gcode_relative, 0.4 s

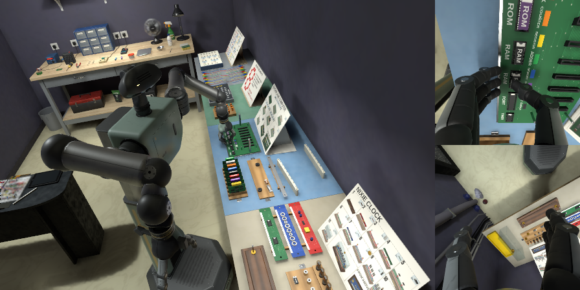R 428 -527 449, 0 0 -100, 0 100 0, 126, tips 0 -75 145, 23 74 147, 0 74 147, -23 74 147. L 161 579 35, 4 2 -100, 88 46 4, 17, tips 0 16 141, 23 -19 147, 0 -19 147, -23 -19 147. Base. Camera 789 -895 1188, -35 73 -59, 93 34 -13

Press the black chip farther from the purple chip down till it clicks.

T1 G91 G1 X0.1 Y0.3 Z0.1
T2 G91 G1 X-0.2 Y-0.2 Z6.9 A0.0 B0.0 C0.0 S31.8
T2 M100 (thumb) 0.0 5.1 1.7
